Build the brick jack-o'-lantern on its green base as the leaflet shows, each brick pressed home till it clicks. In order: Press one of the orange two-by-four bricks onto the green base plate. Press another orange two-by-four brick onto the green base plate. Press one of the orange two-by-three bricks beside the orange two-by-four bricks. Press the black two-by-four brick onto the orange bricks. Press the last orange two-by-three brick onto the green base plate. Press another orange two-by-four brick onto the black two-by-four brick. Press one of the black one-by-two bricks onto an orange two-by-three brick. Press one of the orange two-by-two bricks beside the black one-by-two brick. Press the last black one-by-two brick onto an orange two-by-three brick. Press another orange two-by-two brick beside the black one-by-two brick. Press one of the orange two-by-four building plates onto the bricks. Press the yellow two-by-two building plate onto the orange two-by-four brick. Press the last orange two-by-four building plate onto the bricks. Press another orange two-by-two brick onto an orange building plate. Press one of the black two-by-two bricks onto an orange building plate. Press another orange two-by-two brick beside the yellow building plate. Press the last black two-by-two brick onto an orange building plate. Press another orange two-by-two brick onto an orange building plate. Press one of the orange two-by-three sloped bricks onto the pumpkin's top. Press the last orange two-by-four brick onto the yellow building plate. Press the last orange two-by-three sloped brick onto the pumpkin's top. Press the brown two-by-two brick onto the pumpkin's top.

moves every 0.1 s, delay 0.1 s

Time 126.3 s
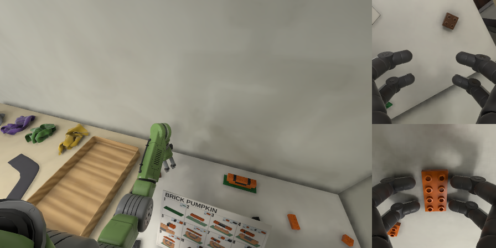C544 R639720235500600500517500401043t518470631i518529631m482528630r482471631e564639233 L472679358500600500445500584055t518535635i518464635m482465635r482535635e460631283

Rt500507500i500489500m500490500r500511500
Ri500495500m500495500r500505500
Rt500497499i500499499m500499499r500501499
Rt500502497i500492495m500492495r500509495
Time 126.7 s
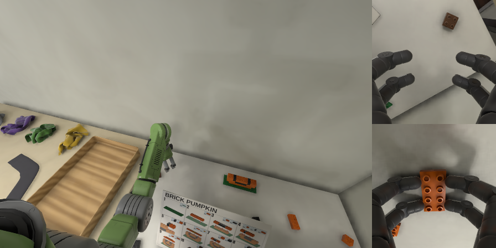C544 R640720235500600500517500401028t518477631i518521631m482522631r482478631e564639233 L472679358500600500445500584055t518535635i518464635m482465635r482535635e460631283

Rt500508495i500484491m500484491r500517491
Rt500512494i500481489m500480489r500520489
Rt500509496i500483492m500483492r500519491
Rt500510496i500483491m500482491r500520490
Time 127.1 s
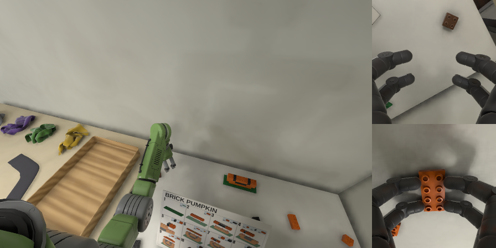C544 R640720235500600500517500401026t518477629i518519629m482520629r482479630e565639233 L472679358500600500445500584055t518535635i518464635m482465635r482535635e460631283

Ri500482490r500520489
Rt500511495i500481490m500481490r500521488
Rr500522488
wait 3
R499499499
R499493499
R498484504500501500500
R489471526500503500500
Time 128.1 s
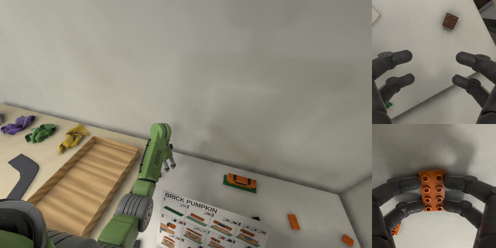C544 R639719235500600500517500401026t518478630i518519630m482520630r482479630e564639233 L472679358500600500445500584055t518535635i518464635m482465635r482535635e460631283

R479462549500506501500t500510495i500482490r500521489
R475464558500507501500
R475471558501507500500m500482491r500520489
R476476558501507500500i500483490m500483491
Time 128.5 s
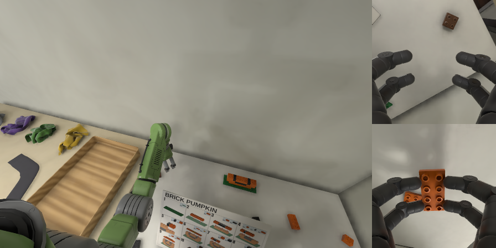C544 R632706252500600499510499401026t518478630i518519630m482520630r482478630e558637234 L472679358500600500445500584055t518535635i518464635m482465635r482535635e460631283

R476479558501507501500t500509495
R476482559501508501500
R476485560501508501500r500519489
R475487561501507501500
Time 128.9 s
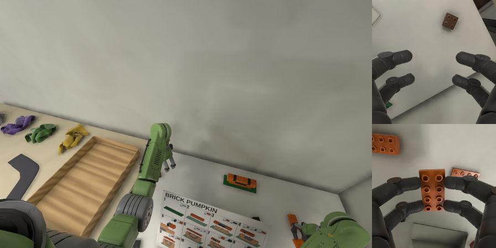C544 R622697276501600499500499400026t518478630i518519630m482520630r482478630e557636235 L472679358500600500445500584055t518535635i518464635m482465635r482535635e460631283

R475490562502507501500
R475493561502508501500
R474496561501508501500
R474499561501507500500
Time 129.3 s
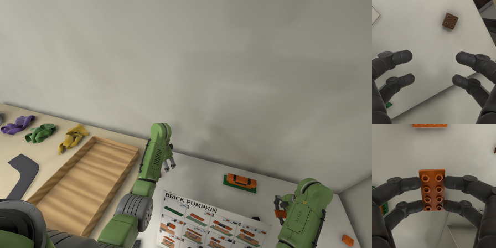C544 R612693302500600499489499401026t518478630i518519630m482520630r482478630e562635243 L472679358500600500445500584055t518535635i518464635m482465635r482535635e460631283

R475502562501507500500
R475506561501507500500
R475510558502507500500
R479514548502506500500
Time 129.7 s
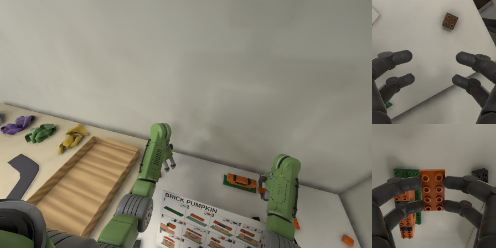C544 R601694328501600498478498402026t518478630i518519630m482520630r482478630e566634260 L472679358500600500445500584055t518535635i518464635m482465635r482535635e460631282

R485516536502505501500
R492512519
R497506506
hold
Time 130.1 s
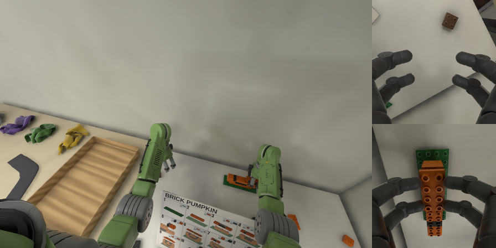C544 R594700343500600499472499404026t518478630i518519630m482520630r482478630e567632271 L472679357500600500445500584055t518535635i518464635m482465635r482535635e460631282

hold
hold
hold
R499503499500501499500
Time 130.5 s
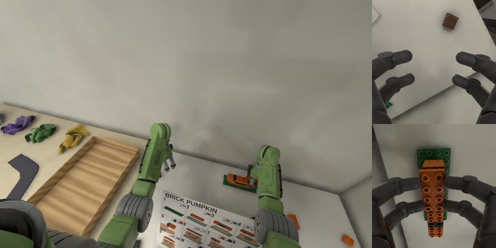C544 R594701344500600500472500404026t518478630i518519630m482520630r482478630e567632271 L472679357500600500445500584055t518535635i518464635m482465635r482535635e460631282

R499505498
R499505497
R500504498
R499510498
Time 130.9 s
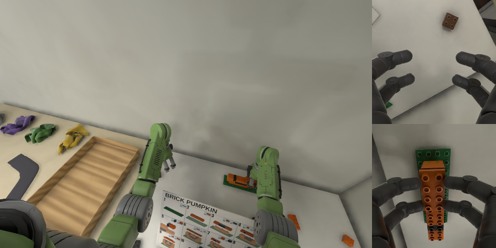C544 R594703343500600500471500404026t518478630i518519630m482520630r482478630e567633271 L472679357500600500445500584055t518535635i518464635m482465635r482535635e460631282

R499516497
R499517496
Rt500510495i500481490m500481490r500521489
Rt500511495
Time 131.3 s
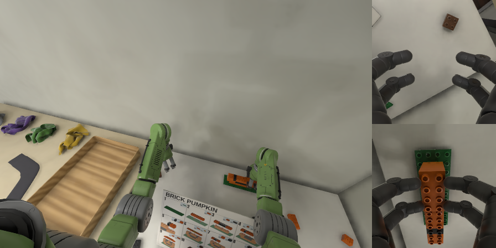C544 R595704345501600501471502404026t518477629i518520629m482520629r482478629e568633273 L473679358500600500445500584055t518535635i518464635m482465635r482535635e461631284

hold
R499512497t500508497i500485494m500485494r500517493
R499507498499500500500t500503499i500494498m500494498r500506498
R500502499500500500500t500499500i500500501m500500501r500500501
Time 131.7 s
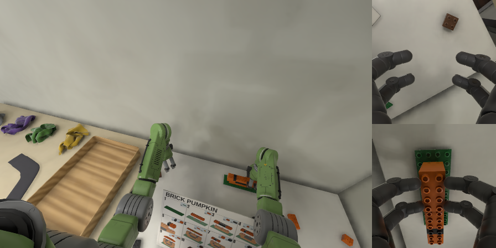C544 R594704345501600501471501404026t518477629i518520629m482520629r482478629e568633272 L473679358500600500445500584055t518535635i518464635m482465635r482535635e461631284

R500501499t500498500i500501500m500501500r500499500
R500501499t500497500i500502500m500502500r500498500
R500500498t500497500i500503500m500503500r500497500
R500497498t500494501i500508501m500507501r500493501
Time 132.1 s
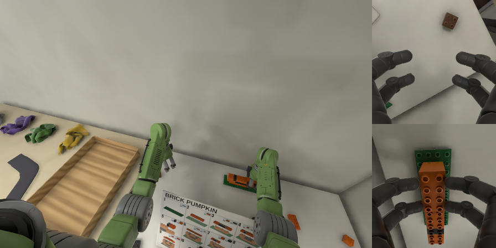C544 R594704343501600501471501404030t518475629i518521628m482521628r482477629e567633270 L472679357500600500445500584055t518535635i518464635m482465635r482535635e460631282

R499487498t500491504i500513505m500513505r500486505
R495477498500497500500t500492504i500512506m500512506r500489505
R477471494500482500500t500495504r500493504
R458471488499466500500
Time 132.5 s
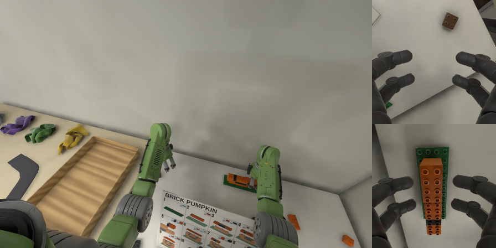C544 R592698343501600502476502403051t518466633i518533634m482533634r482465634e566633269 L472679357500600500445500584055t518535635i518464635m482465635r482535635e460631282

R447473485498457500500i500502501m500501501
R445475485498455500500m500501501
R446479485499456500500
R446482485499456501500t500499501
